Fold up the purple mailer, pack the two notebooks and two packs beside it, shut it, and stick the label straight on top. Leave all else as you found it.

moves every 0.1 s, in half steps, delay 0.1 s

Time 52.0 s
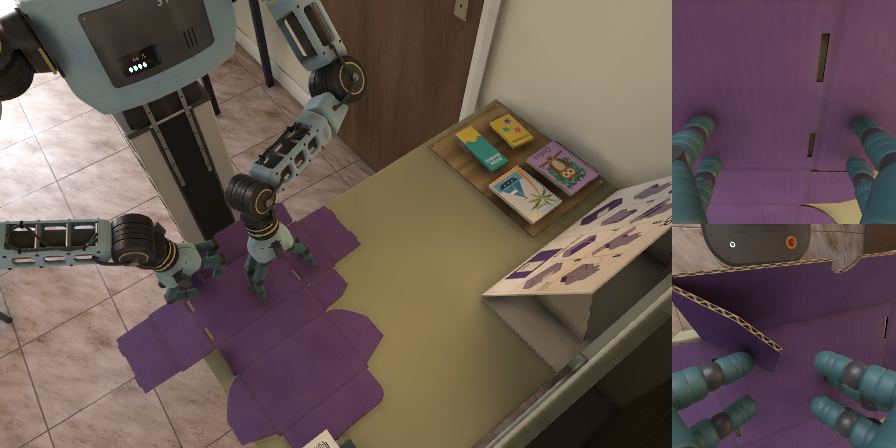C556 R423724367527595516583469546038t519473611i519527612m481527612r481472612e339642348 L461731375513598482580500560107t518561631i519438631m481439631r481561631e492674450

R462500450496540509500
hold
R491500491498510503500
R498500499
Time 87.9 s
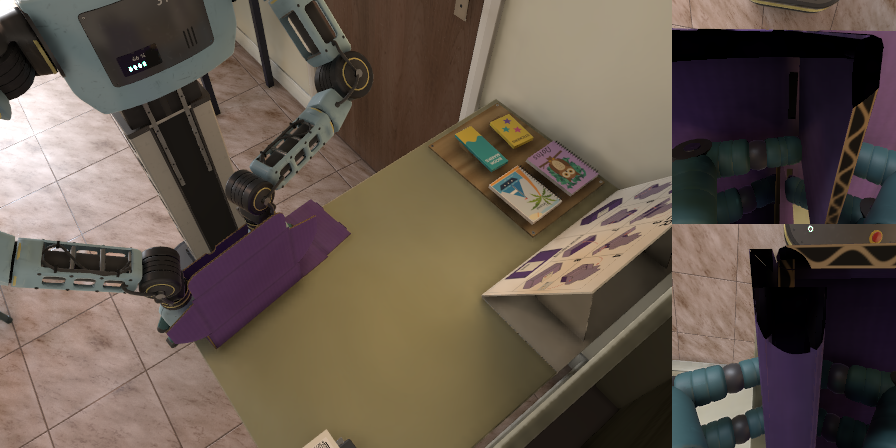C556 R418738351501600500573499568008t519489606i519513605m481513606r481490604e356640343 L458736384511599489573499568000t519518608i519504600m481493608r481507607e495673452

hold
Rr500501500
Rt500497503i500499504m500498503r500496505 Lt500499501i500503497m500506496r500495497
R499516502 L500510500i500501499m500502499r500498499
R499514502t500497503i500498503 L500508500t500501500i500499500m500499500r500501500
R498514499i500502503m500498503 L500504500t500504500i500497500m500497500r500503500
R498512499t500502499i500499500m500499500r500503498 L502500501t500505501i500495500m500495500r500505500
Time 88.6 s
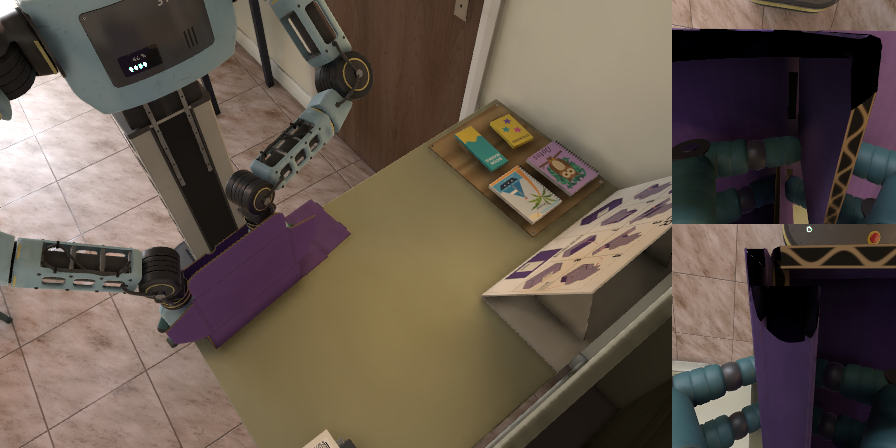C556 R419738351501600501573498568009t519486609i519511606m481511607r481486609e355640343 L458737384511599489573499568000t518519607i519502600m481491609r481508607e495673452

R498510499t500507495i500492495m500492495r500511492 L502496501t500517511i500473509m500479503r500521504
R498508499t500511492i500486490m500487490r500517487 L500488503499500502500t500518511i500472510m500481503r500521504
R498504499t500510492i500486489m500486489r500515488 L502466507501500508500t500519511i500477509m500486502r500515503
R500502500m500486489 L505444514505500516500t500520508m500495501r500506502e530482510
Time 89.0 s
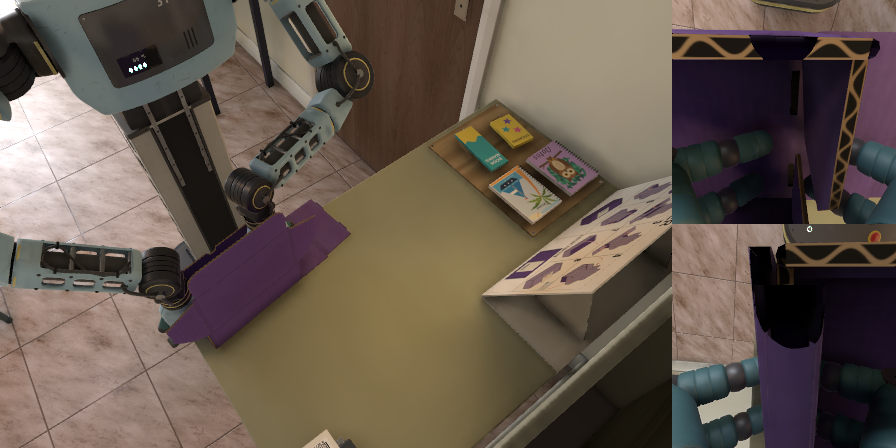C556 R419738351501600501573499568003t519490607i519510606m481510606r481490607e356640343 L458735384511599489573500568032t519530615i519481608m481475611r481525611e496673452

R500500500500498503500t500508494 L504416518508502526500i500495502
R500498500499500502500r500513489 L511402523508504530500t500495496
R504498501499506502500 L546426531498508533500t500486491i500498501
R507498500499512502500 L589460540487514535500t500487491
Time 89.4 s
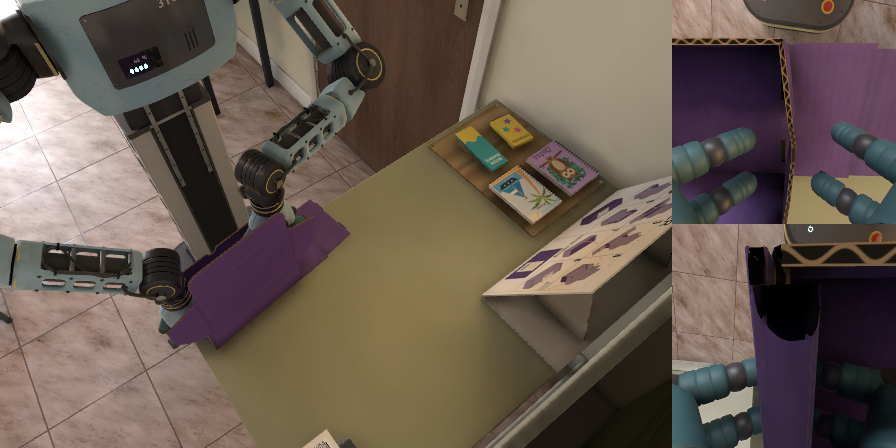C556 R419738350501600501573499568003t519490607i519509606m481510606r481490607e355640343 L459722387497600492573507568048t519538619i519474611m481473612r481528612e501670454

R513498499500518503500 L626488545478520536500t500493495
R514500501500520503500 L641504544474520536500
R510506500 L625522542476514530500
R506514499499508502500 L598542542480508520500
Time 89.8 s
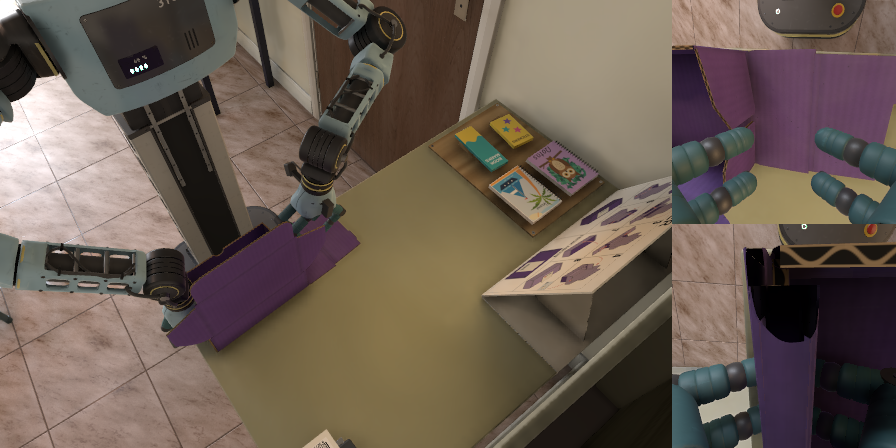C556 R421738350500600501580499561003t519490607i519509606m481509606r481490607e357640343 L479721394474595482576531557038t519528612i519473612m481473612r481528612e514662477

L574558541485502514500
R498512499499502502500 L559564541489500512500
L540548529
L523528516496500505500
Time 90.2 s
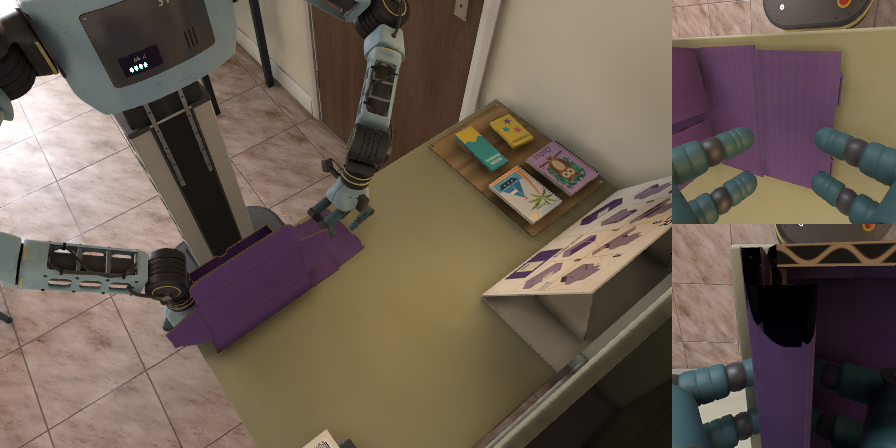C556 R421738350501600500580499560003t519490607i519509606m481509606r481490607e357641343 L489729399467591476574541554038t519527612i519473612m481473612r481528612e515660485

hold
hold
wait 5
Rt500508494i500487488m500486487r500513489 L497500498
Rt500508493i500487489m500487489r500513488
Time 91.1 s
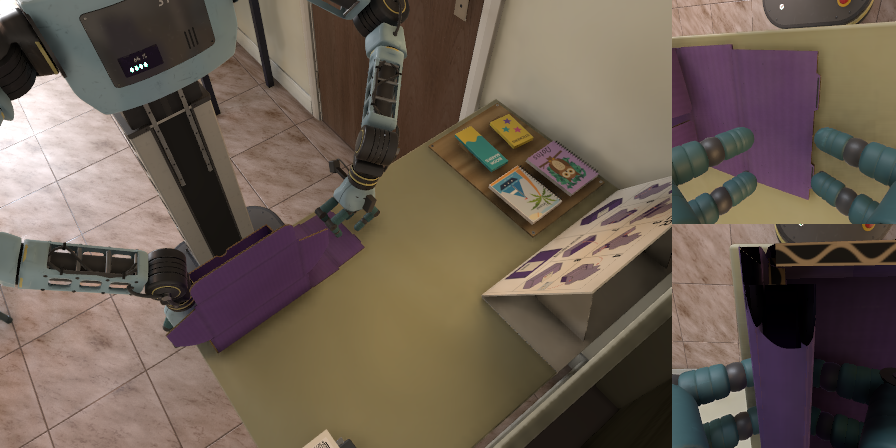C556 R421738350501600500580499559003t519490607i519509606m481509606r481490607e357641343 L491731401466591475573542553038t519527612i519473612m481473612r481528612e515660488

hold
hold
hold
L495512504500498500500
L488522506500496500500
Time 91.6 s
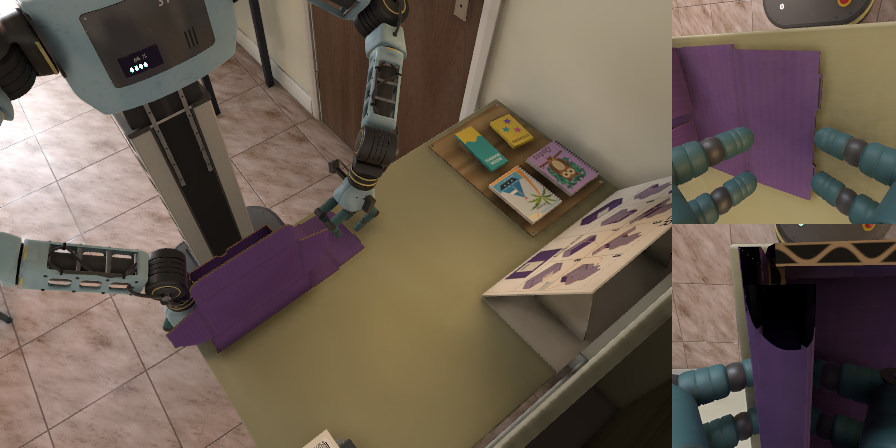C556 R421738350501600500580499559003t519490607i519509606m481509606r481490607e357641343 L491731400466591475573542554038t519527612i519473612m481473612r481528612e515660487

L485522504
L485514497
L486506492
L487502491
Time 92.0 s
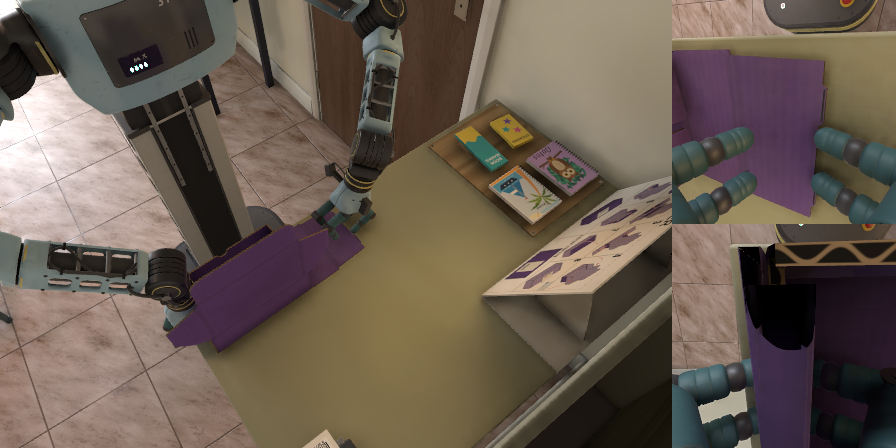C556 R421738350501600500580499559003t519490607i519509606m481509606r481490607e357641343 L489734401466591474572542555038t519527612i519473612m481473612r481528612e514661487

L488492493
L489484495
L489474495t500499499r500499499
L489468492t500499500i500501500m500501500r500499500
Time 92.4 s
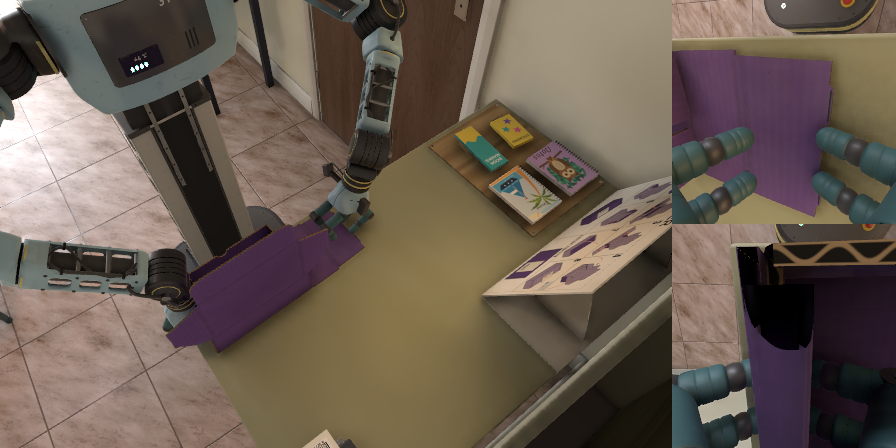C556 R421738350501600500580499559003t519490607i519509606m481509606r481490607e357641343 L488733400467591475572542555040t519529613i519473612m481473612r481529613e514662487

L484460488t500497499i500504499m500504499r500495499
L479454485t500496499i500505498m500505498r500494498
L473452480t500496498
L466454475
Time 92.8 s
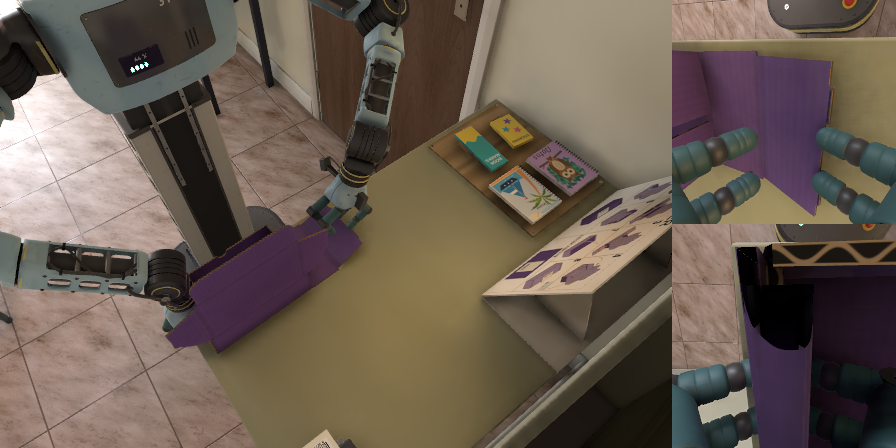C556 R421738349501600500580499559003t519490607i519509606m481509606r481490607e357641343 L487726399467591475573541555036t519528613i519476611m481476611r481528613e515660487

L460458471
L461468472t500497499r500495498
L484490491t500498500i500499501m500499501r500497500
L517514515498500503500t500500501i500498501m500498501r500499500
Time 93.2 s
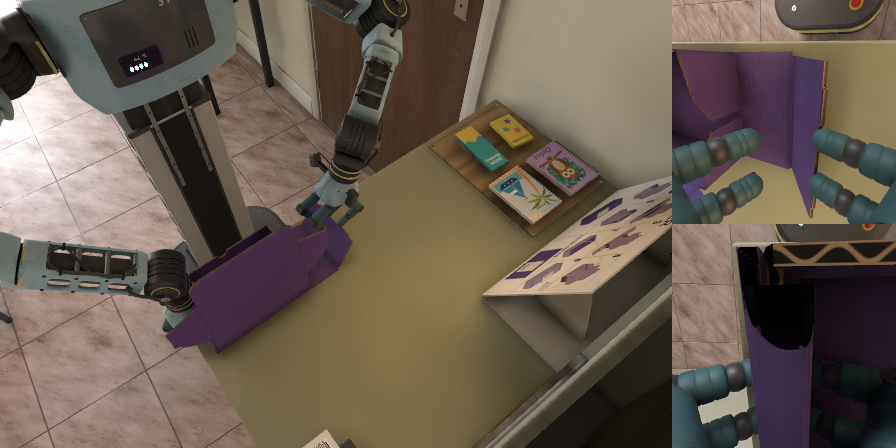C556 R421738349501600501580499559003t519490607i519509606m481509606r481490607e357641343 L482719396467591475573541555031t519525610i519477610m481477610r481525610e515660484

L547532537495500506500i500497501m500497501r500501501
L560538546493500510500t500502501
L549528538t500502501i500496501m500496501r500503501
Li500497501m500497501
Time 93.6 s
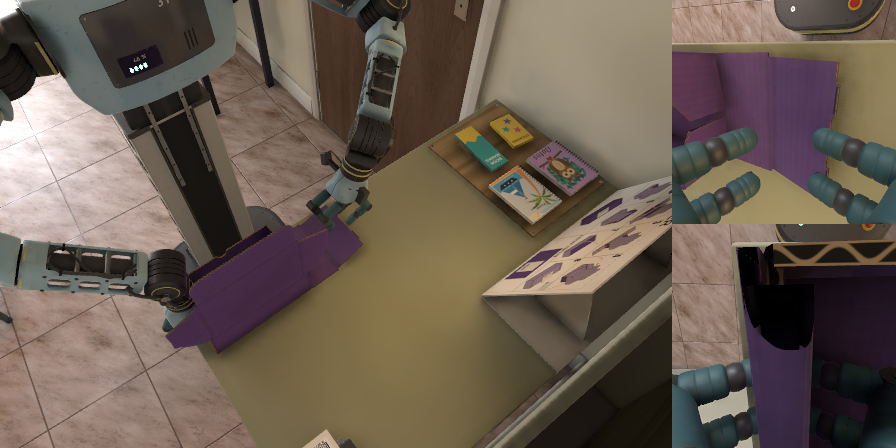C556 R421738349501600500581499559003t519490607i519509606m481509606r481490607e357641343 L488724400464589473571545554035t519526611i519475611m481475611r481525611e515659488

Lt500501500
L503502502
hold
hold
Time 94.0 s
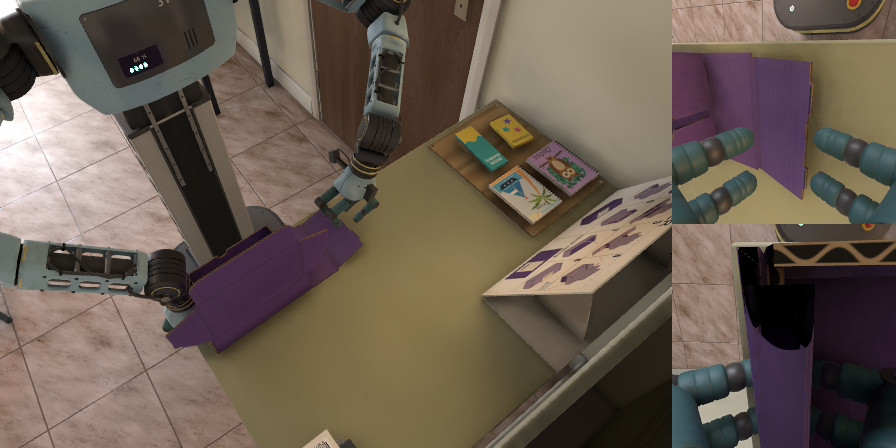C556 R421738349501600501581499559003t519490607i519509606m481509606r481490607e357641343 L491725402463589472571546554038t519527612i519473611m481473612r481527612e516657491

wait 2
L498528499498500503500
L495552496495500506500
L481550486494500508500
L464530474495500506500
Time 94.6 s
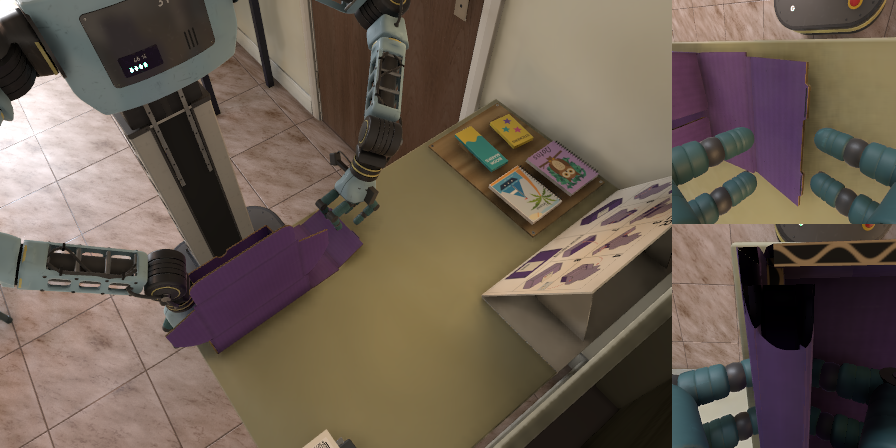C556 R421738349501600500581499559003t519490607i519509606m481509606r481490607e357641343 L490730402461587471570549553038t519527612i519473612m481473612r481527612e514660491

L453510463
L449496461497500500500
L456472465
L463448473
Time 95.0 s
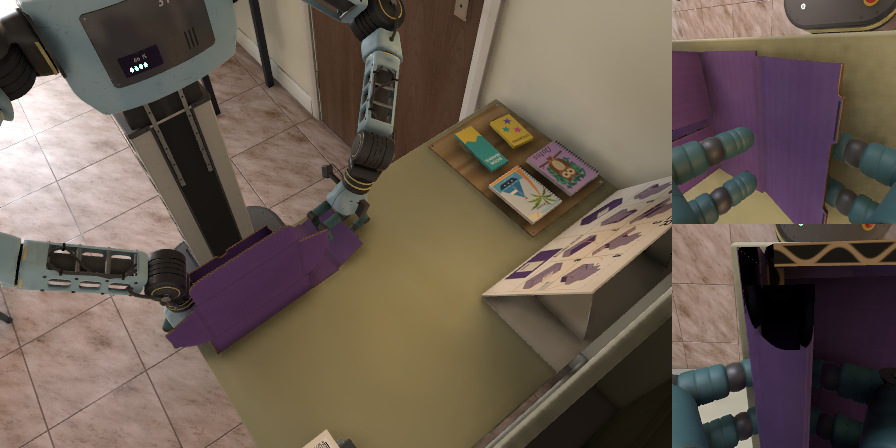C556 R421738349501600501581499559003t519490607i519509606m481509606r481490607e357641343 L485732397459586469569551552038t519527612i519473612m481473612r481527612e512663487

L468432476
L466426475
L460430471
L453436466
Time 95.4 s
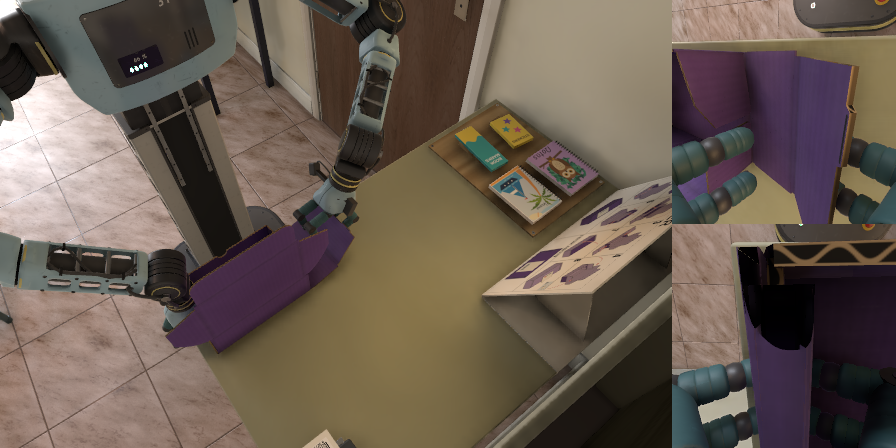C556 R421738349501600500581499559003t519490607i519509606m481509606r481490607e357641343 L479723393460586469569551552038t519527612i519473612m481473612r481528612e513663484

L445444460e498504452
L441454455
L437466451
L432476451
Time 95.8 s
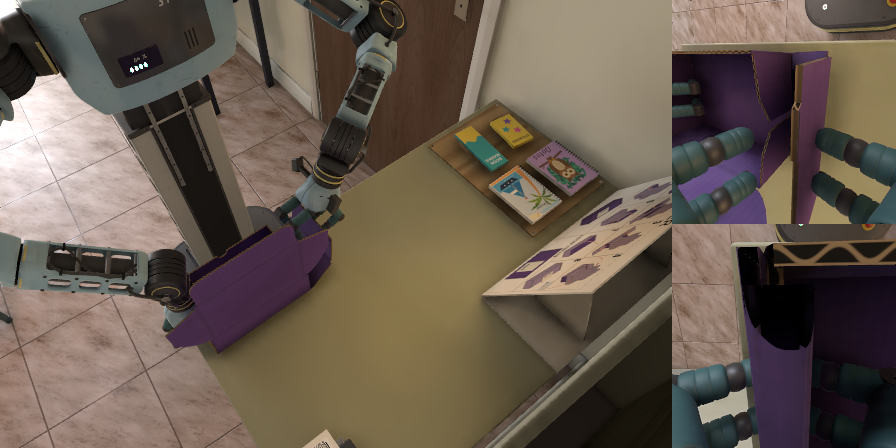C556 R421738349501600500581499559003t519490607i519509606m481509606r481490607e357641343 L471713387460586469569551552038t519527612i519473612m481473612r481527612e513663478

L430488449
L432498451t500501501
L450502463
L476502482499500502500
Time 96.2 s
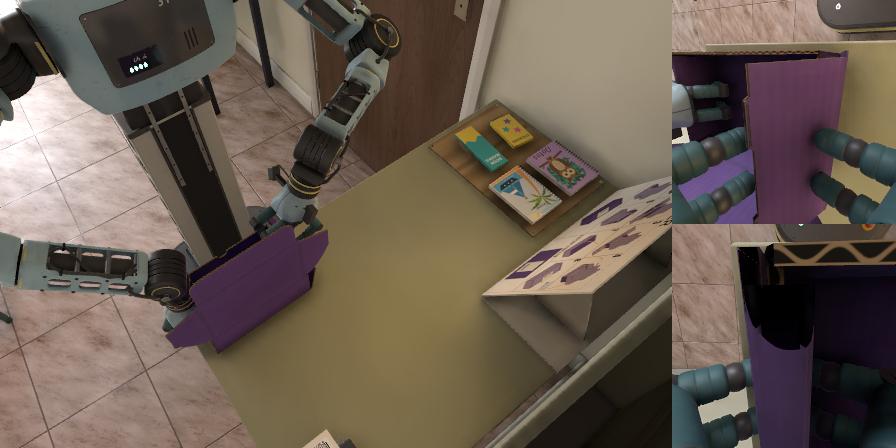C556 R421738349501600501581499559003t519490607i519509606m481509606r481490607e357641343 L460710379460586469569551552038t519527612i519473612m481473612r481527611e509666468

L524492518494500508500
L565482550489500515500
L599476575486500519500
L612478587484500523500
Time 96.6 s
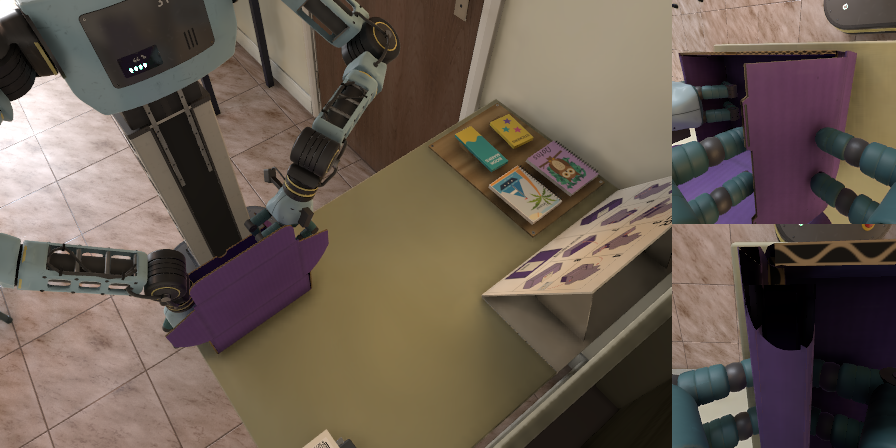C556 R421738349501600501581499559003t519490607i519509606m481509606r481490607e357641343 L461709380457584467567554551039t519528612i519473612m481472612r481527612e510666470

L615498586481500523500
L612522584480500525500
L606552579480500525500t500499499
L596572572484498523500
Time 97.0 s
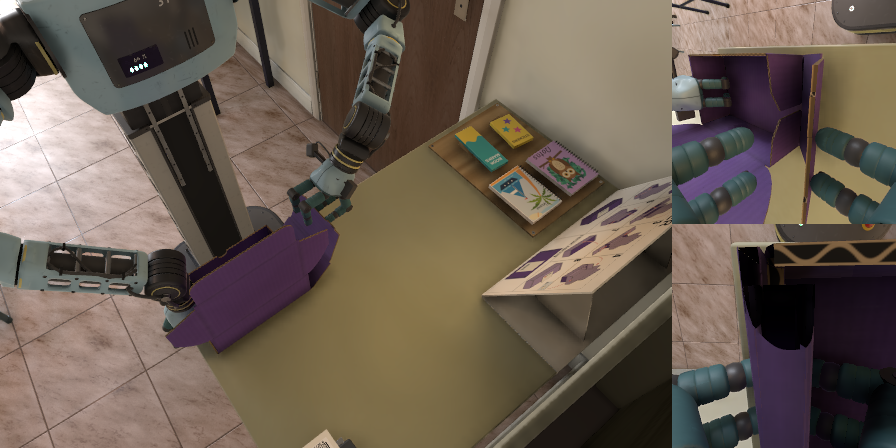C556 R421738349501600500581499559003t519490607i519509606m481509606r481490607e357641343 L478708393446574460559567545039t519528612i519473612m481472612r481527612e515658490

L570560551487498515500
L539536528
hold
hold
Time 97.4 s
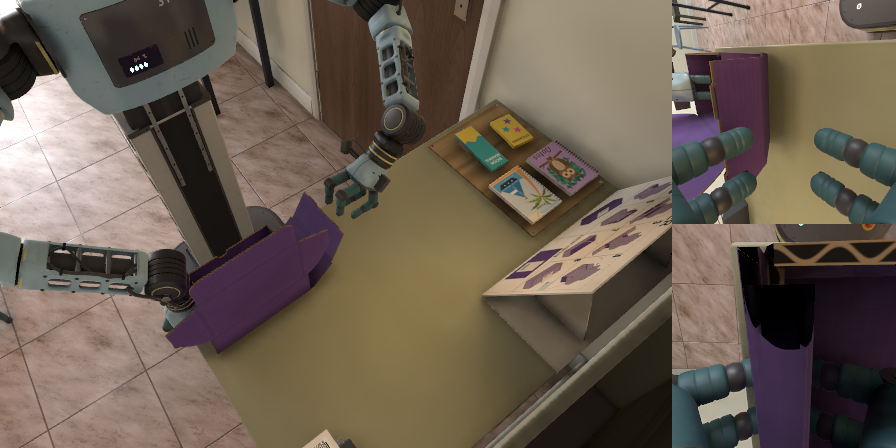C556 R421738349501600500581499559003t519490607i519509606m481509606r481490607e357641343 L491717402439565454552576539038t519527611i519473612m481472612r481527612e514657499

hold
hold
L490490493
L481486486
L470508476
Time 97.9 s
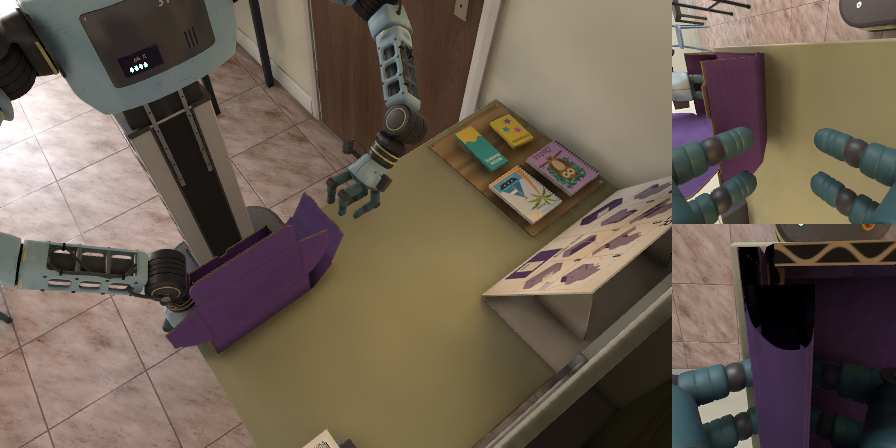C556 R421738349501600500581499559003t519490607i519509606m481509606r481490607e357641343 L491717402440565453552576539038t519527611i519473612m481472612r481527612e513657499

L461532469
L445518457
L427488447
L416462439500500500500
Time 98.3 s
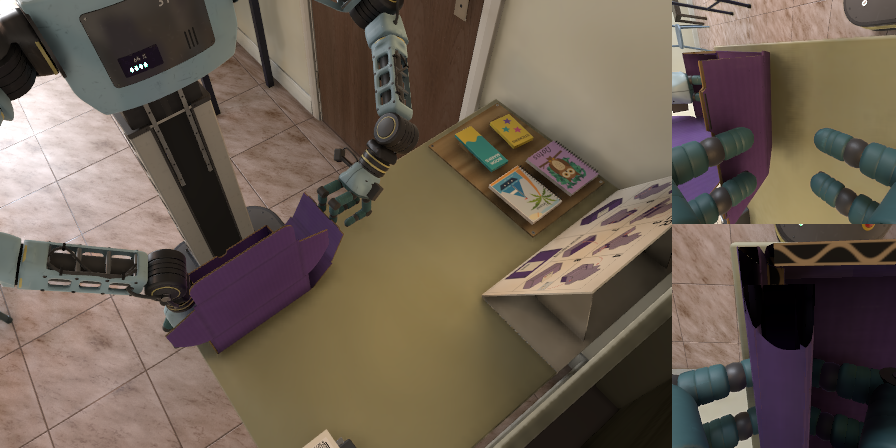C556 R421738349501600500581499559003t519490607i519509606m481509606r481490607e357641343 L485720398439565453552576539038t519527611i519473612m481472612r481527612e512661496

L411454432e498518444
L412464434501500498500
L416480436505500494500
L427500447516500482500
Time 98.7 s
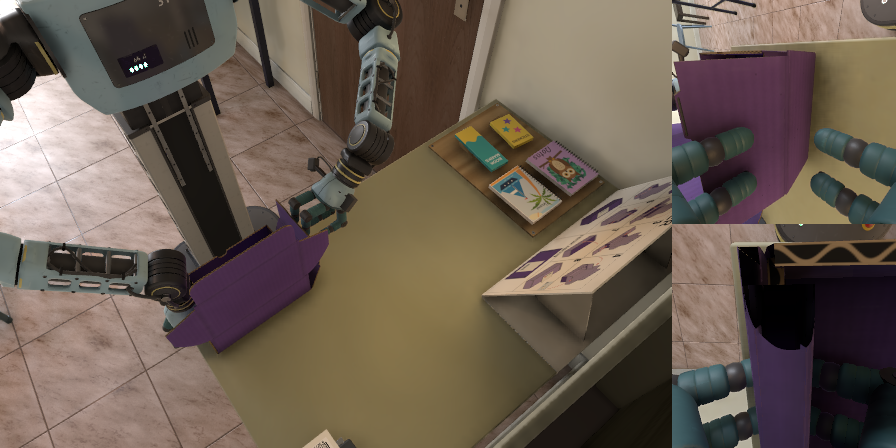C556 R421738349501600500581499559003t519490607i519509606m481509606r481490607e357641343 L472714388440565454552576539038t519527611i519473612m481473612r481527612e511664488

L440516456526500467500
L458528469535500452500
L472538477541500443500
L485546487544500440500
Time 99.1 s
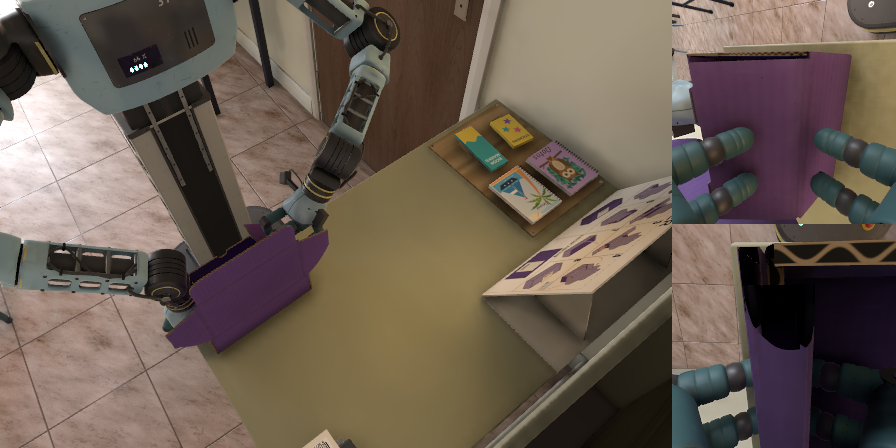C556 R421738349501600500581499559003t519490607i519509606m481509606r481490607e357641343 L462716380449578463562563547038t519527611i519473612m481473611r481527612e509667474

L493552492542498442500
L498556496540498445500
L501558498537500450500
L502562501532500456500t500501501m500499501
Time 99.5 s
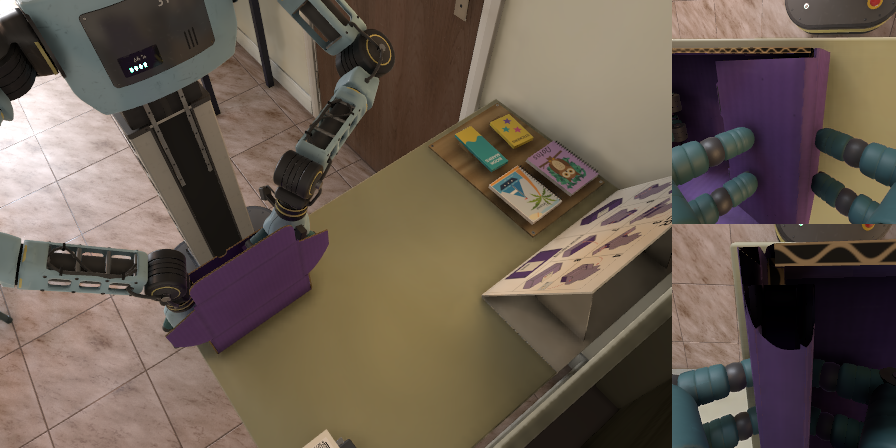C556 R421738349501600500581499559003t519490607i519509606m481509606r481490607e357641343 L460724379477596482576529558038t519527611i519473611m481473611r481527612e505667458

L502562504527500463500i500499501
L502546504519500474500m500499501
hold
hold
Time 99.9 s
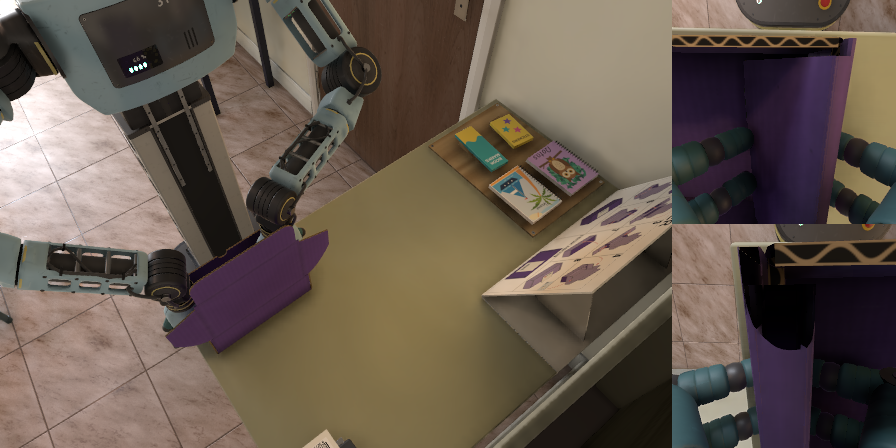C556 R421738349501600500581499559003t519490607i519509606m481509606r481490607e357641343 L461733379498600498580503560039t519528612i519472612m481472612r481527612e498668447

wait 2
L500502500
hold
Lt500497497
L502502501
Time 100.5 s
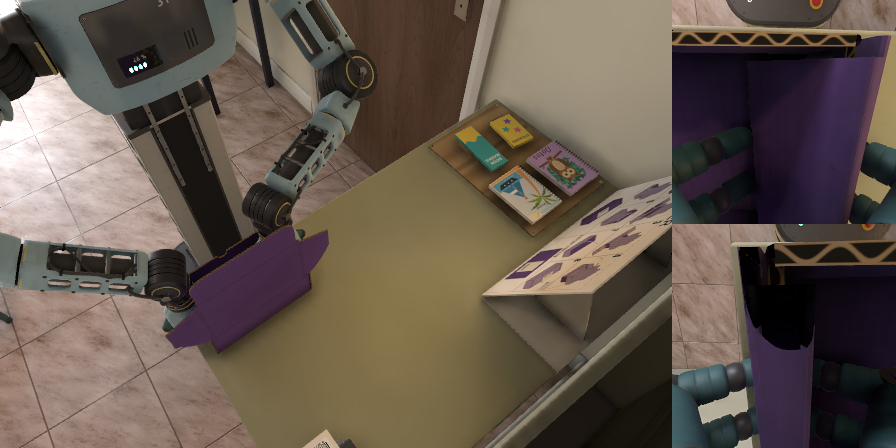C556 R421738349501600500581499559003t519490607i519509606m481509606r481490607e357641343 L461734379500600499580500560040t519528612i519472612m481472612r481527612e497668446

L502502504t500499500i500501500m500501500r500499500
L504502505t500495499i500510496m500510496r500490496
L505500504t500490496i500519490m500519490r500482490
L505500504t500486492i500523485m500523485r500478486
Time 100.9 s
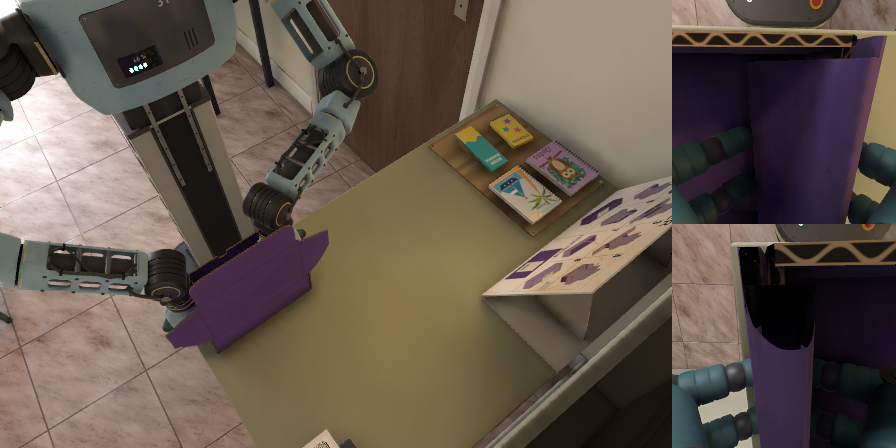C556 R421738349501600500581499559003t519490607i519509606m481509606r481490607e357641343 L461734380500600499580500560036t519526611i519473612m481473612r481526611e497668447

L503500502i500516490m500516490r500482488
L500498503t500487491i500512492m500512492r500481486
L499498502t500489493i500508497m500508497r500483489
Li500506498r500485490
